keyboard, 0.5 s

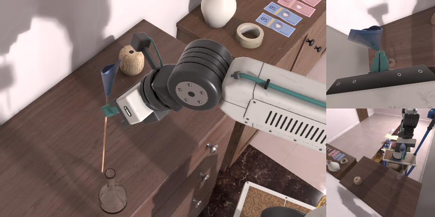R -65 606 448, -64 73 25, 56 22 79, 1. Camera 956, 4 80 60, 100 -5 0

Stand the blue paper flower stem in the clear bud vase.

> a1 r6 s32 i12 q5 l4 x1
